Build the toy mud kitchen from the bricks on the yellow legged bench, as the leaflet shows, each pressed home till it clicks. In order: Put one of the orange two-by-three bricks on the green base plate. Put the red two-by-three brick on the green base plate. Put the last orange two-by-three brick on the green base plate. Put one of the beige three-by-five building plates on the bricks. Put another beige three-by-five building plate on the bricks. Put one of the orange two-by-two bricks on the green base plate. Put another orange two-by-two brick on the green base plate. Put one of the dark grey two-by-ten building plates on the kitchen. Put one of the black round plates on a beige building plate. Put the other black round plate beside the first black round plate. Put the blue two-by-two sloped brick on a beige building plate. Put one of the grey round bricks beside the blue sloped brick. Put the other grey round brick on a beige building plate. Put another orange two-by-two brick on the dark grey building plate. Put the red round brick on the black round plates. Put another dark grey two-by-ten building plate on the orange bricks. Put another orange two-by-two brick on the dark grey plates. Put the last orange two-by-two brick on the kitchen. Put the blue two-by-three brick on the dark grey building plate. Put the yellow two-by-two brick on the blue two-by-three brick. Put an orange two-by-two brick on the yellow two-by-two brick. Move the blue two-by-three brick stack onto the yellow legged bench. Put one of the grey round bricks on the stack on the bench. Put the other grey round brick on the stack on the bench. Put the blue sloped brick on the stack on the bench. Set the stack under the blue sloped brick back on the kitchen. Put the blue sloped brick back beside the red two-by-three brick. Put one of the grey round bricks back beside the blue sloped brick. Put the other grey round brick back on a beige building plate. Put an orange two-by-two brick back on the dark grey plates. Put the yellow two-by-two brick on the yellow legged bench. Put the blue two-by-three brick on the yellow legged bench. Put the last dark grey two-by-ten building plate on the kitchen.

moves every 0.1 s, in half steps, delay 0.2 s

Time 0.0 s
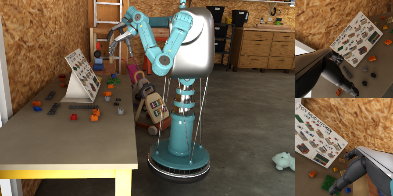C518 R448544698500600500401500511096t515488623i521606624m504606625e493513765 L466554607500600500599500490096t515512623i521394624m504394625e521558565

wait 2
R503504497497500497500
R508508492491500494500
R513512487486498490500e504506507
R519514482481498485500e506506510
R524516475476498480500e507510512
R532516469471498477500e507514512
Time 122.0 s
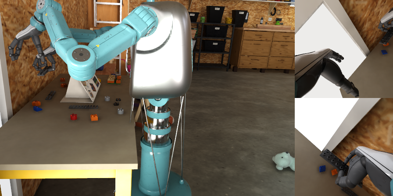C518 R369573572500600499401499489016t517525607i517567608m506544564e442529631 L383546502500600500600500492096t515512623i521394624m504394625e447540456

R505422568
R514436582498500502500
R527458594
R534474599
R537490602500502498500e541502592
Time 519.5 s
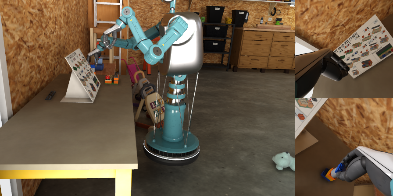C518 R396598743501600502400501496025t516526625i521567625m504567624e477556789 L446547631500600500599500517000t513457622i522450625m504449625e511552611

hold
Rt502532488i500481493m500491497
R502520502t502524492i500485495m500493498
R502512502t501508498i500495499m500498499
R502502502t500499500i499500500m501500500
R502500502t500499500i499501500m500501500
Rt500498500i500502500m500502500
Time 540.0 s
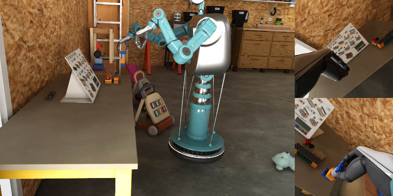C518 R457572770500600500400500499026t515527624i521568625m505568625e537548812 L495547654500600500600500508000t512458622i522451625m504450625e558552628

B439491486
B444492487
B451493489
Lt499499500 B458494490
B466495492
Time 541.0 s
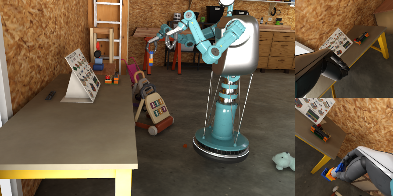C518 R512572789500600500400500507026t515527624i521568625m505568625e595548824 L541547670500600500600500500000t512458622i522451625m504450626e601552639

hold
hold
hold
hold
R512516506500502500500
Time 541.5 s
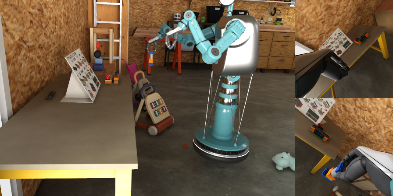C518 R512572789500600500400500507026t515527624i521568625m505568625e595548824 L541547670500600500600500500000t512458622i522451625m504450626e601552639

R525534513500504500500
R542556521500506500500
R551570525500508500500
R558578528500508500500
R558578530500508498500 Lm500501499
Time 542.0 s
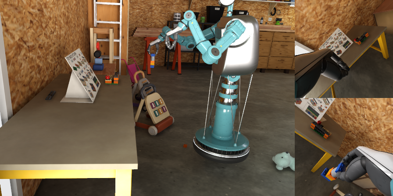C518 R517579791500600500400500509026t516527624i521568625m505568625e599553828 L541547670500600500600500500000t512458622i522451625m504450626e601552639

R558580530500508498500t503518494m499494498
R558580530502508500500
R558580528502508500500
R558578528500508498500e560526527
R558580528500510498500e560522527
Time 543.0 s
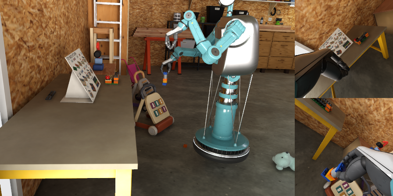C518 R548621806500600500403500525026t517527624i521568625m503568625e632572842 L541547670500600500600500500000t512457622i522451625m504449625e601552639

R558580528500510498500
R558578528500510500500
R558578528500508500500e544506504
R555574526500508500500
R544560523500506500500
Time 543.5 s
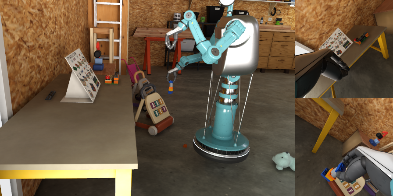C518 R563642814501600501405501533026t517527624i521568625m503568625e646576844 L541547670500600500600500500000t512457622i522451625m504449625e601552639

R532542515500504500500t500517495
R516522509
hold
hold
hold
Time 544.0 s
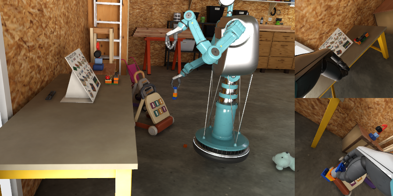C518 R573656819501600500407501537026t516527624i521568625m503568625e654577844 L541547670500600500600500500000t512457622i522451625m504449625e601552639

hold
hold
R498498500
hold
R498500500
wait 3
R500504500 L500506500
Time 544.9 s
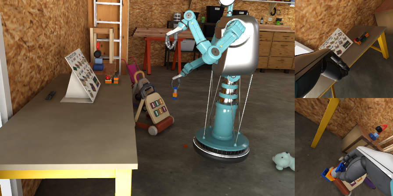C518 R573655819501600500407501537026t516527624i521568625m503568625e653577844 L541547670500600500600500500000t512457622i522451625m504449625e601552639

R500514500t499517495e508520490 L500514500e500512498
R500524500e513536485 L498524500e495524495
R502534498e513546487 L498534500e491534496
R500540500e509550488 L498542500e493540495
R502548500e509552486 L500548500500500498500e494546493
R502556500500500500500e508554480 L500556500e499550494
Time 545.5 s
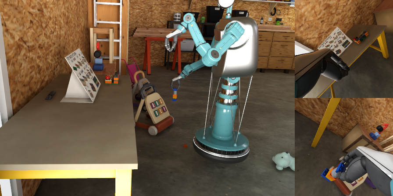C518 R573660819501600500407501537026t514527624i521568625m503569625e655583841 L540552671500600500600500500000t512457622i522451625m504449625e601557639

R500550500e505550485 L500550500e499548494
R502544500e504546491 L500544500e495544495
R500540500e503546493 L498540500e492542494
R500542500t502517496e502546491 L498544500e494542493
R500540500e503544493 L500542498e494540491
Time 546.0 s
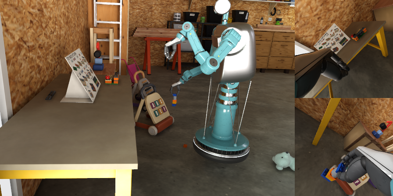C518 R573674819502600500407501537026t514527624i521568625m503569625e657597838 L540565671501600500600499500000t512457622i522451625m504449625e600570637

R502540500500500498500e503544493 L500538500e492538492
R500542500e502544491 L500540500e493538489
R500542500e503544493 L500542500e493538489
R500538500e503544495 L500542500e491538490
R500542500e505544493 L500542500e491540490
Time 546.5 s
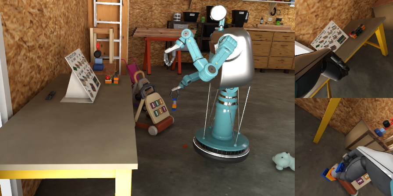C518 R573685819502600500407502537026t514527624i521568625m503569625e658608836 L540576670501600500600499500000t512457622i522451625m504449625e598580635

R500546500e504546491 L500544500e493540489
R500542498e503544493 L500542500e491540490
R500540500e503544493 L500542500e491538490
R500542500e504544491 L500542500e493538489
R500544500e504544489 L500542500e493540489
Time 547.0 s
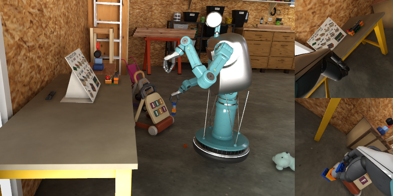C518 R573696819502600500407502537026t514527624i521568625m503569625e659620834 L540588671501600500600499500000t512457622i522451625m504449625e597591632

R500544500e504544489 L500544498e494540491
R500544500e504544489 L500544500e494540491
R500542500e504542489 L500542500e494538491
R500540500e503540487 L500540500e494536491
R498538500e503540487 L500538500e494536491
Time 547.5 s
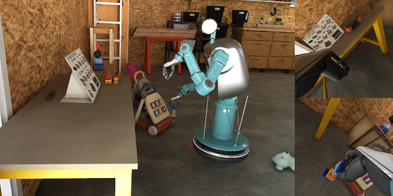C518 R574708819502600500407502537026t514527624i521568625m503569625e660632831 L540599670501600500600499500000t512457622i522451625m504449625e595602629

R498538500500500502500e505540485 L502538500e495536489
R498536500e506540482 L502536500e493532487
R500530500e507538484 L502530500500500500500e489528488
R498520500e507530484 L500520500e491518488
R498508498500500502500e506518482 L502508500e499502488
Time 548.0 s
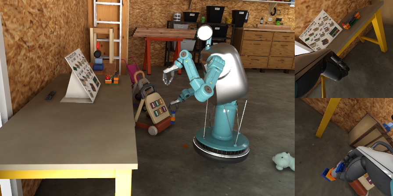C518 R573718819502600500407501537026t514527624i521568625m503569625e661642828 L540609670501600500600499500000t512457622i522451625m504449625e593611626

Re503506485 L502500500500500502500e505494493
hold
hold
Rt503517495
hold
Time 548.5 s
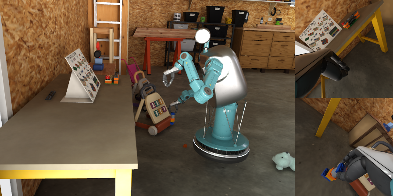C518 R573720819501600501407500537026t514527624i521568625m503569625e662646824 L541611670500600500600500500000t512457622i522451625m504449625e593612624

R508506498
R523514493
R539524489
R546530485500502500500
R552536484
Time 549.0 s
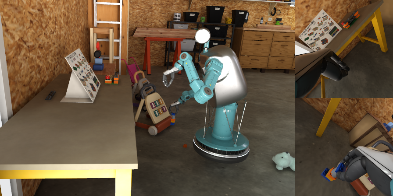C518 R575721818501600501407501537026t516527624i521568625m503568625e664646823 L541612670500600500600500500000t512457622i522451625m504449625e593612624

R554536484e528488477
R552538484e521490491
R550540484e515492493
R546544485e509496494
R544546486e503498497
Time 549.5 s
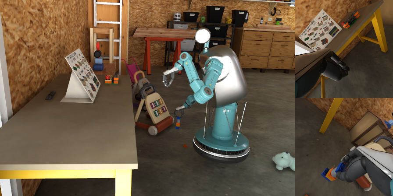C518 R588730814501600501407501538026t516527624i521568625m503568625e671643818 L541612670500600500600500500000t512457622i522451625m504449625e593612624

R540550489e496504501
R537552490e490506500
R533554490e481510498
R529556491500502500500e473514500
R523560493t500517495e464520502
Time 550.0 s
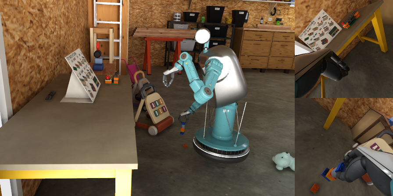C518 R599743811501600501407501538026t516527624i521568625m503568625e671644817 L541612670500600500600500500000t512457622i522451625m504449625e593612624

R517562494e453524502
R512554497e454522498
R506542499
R502528500
R500516500
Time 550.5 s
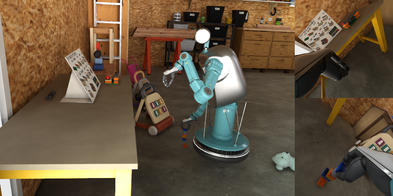C518 R605758809501600501408500538026t515527624i521568625m503568625e661648816 L541612670500600500600500500000t512457622i522451625m504449625e593612624

R502508500
R500506498
hold
hold
hold
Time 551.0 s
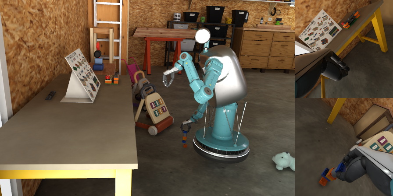C518 R605763809501600501408500538026t515527624i521568625m503568625e656650815 L541612670500600500600500500000t512457622i522451625m504449625e593612624

R501508504
R499516506500498500500
R498520509
R500522508500496500500
R499522504
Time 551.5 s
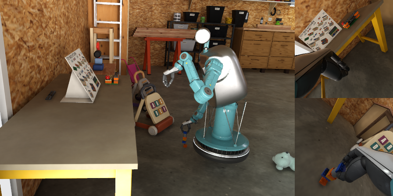C518 R605765809501600501407500538026t515527624i521568625m503568625e654651815 L541612670500600500600500500000t512457622i522451625m504449625e593612624

R499520504
R500516502
R500512502
R500508500500500500500
hold
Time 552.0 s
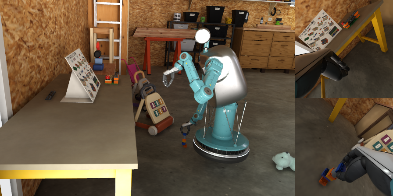C518 R605770811501600501407500536026t515527624i521568625m503568625e646653814 L541612670500600500600500500000t512457622i522451625m504449625e593612624

R500502500
hold
hold
hold
R500502500t502521493i500486496m501492497
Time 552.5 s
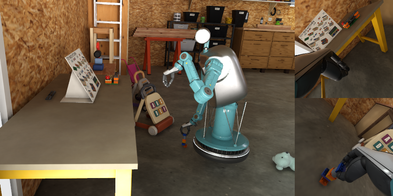C518 R605771811500600501407500536026t515527624i521568625m503568625e643654813 L541612670500600500600500500000t512457622i522451625m504449625e593612624

R500504500t502522493
R498504500i499485496
hold
hold
R502500500
hold
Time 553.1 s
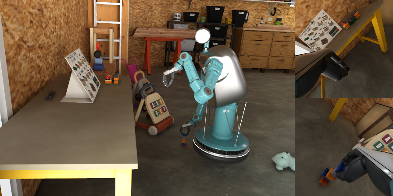C518 R605772811500600501407500536026t515527624i521568625m504568625e641654813 L541612670500600500600500500000t512457622i522451625m504449625e593612624

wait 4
R502502500
hold
hold
hold
R498500498
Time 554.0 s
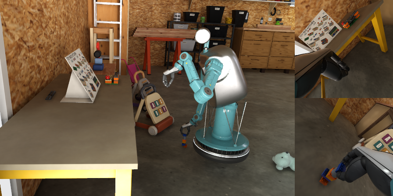C518 R605772811501600501407500536026t515527624i521568625m504568625e641654812 L541612670500600500600500500000t512457622i522451625m504449625e593612624

hold
hold
R498500500
hold
hold
hold
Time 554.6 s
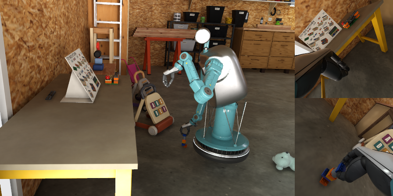C518 R604772811501600501407500536026t515527624i521568625m504568625e641654812 L541612670500600500600500500000t512457622i522451625m504449625e593612624

hold
R502500500
R502502500
hold
R498504500
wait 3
